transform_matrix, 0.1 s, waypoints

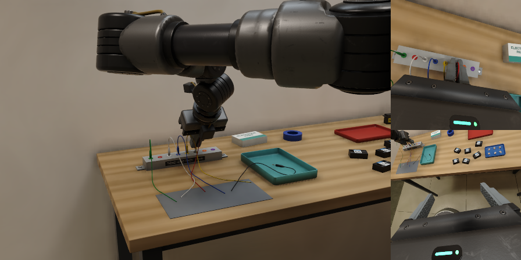R 413 -40 236, 34 68 -65, 86 -51 -7, 110. L 432 693 53, 43 46 -78, 73 -68 0, 4. Camera -477 211 391, 85 45 -28, 46 -89 -2
right matrix: 0.377 0.860 0.345 0.413 0.534 -0.506 0.678 -0.040 0.757 -0.072 -0.650 0.236; gripper: 0.110
left matrix: 0.527 0.734 0.427 0.432 0.570 -0.679 0.463 0.693 0.630 0.000 -0.776 0.053; gripper: 0.004

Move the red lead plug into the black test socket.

left matrix: 0.521 0.733 0.437 0.433 0.566 -0.680 0.467 0.692 0.640 0.004 -0.769 0.046; gripper: 0.000
